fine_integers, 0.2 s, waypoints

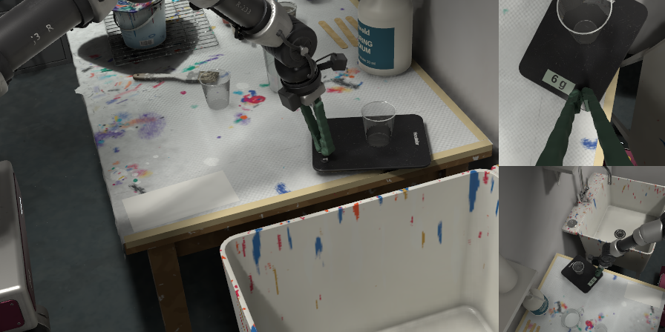R 701 261 53, 24 10 -97, 36 -93 0, 0. Camera 289 -914 979, 17 77 -61, 95 -29 -9
70138,26147,5330,-30132,-5538,-3993,0

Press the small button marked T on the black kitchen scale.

70255,26118,4811,-30127,-5535,-4006,0
